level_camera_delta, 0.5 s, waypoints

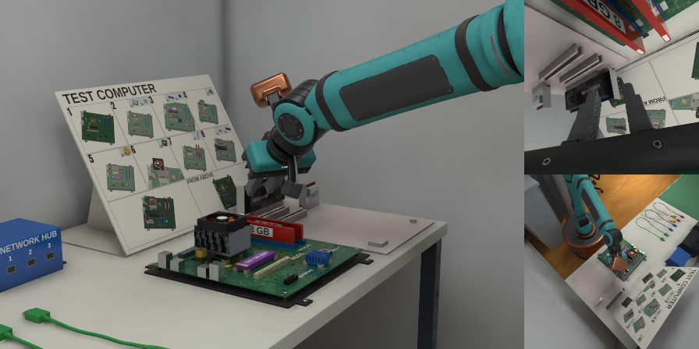R -4 301 1262, -33 68 66, -90 -1 -44, 28. Camera 388, 0 22 98, 100 1 0

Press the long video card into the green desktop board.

R484484561500572499500
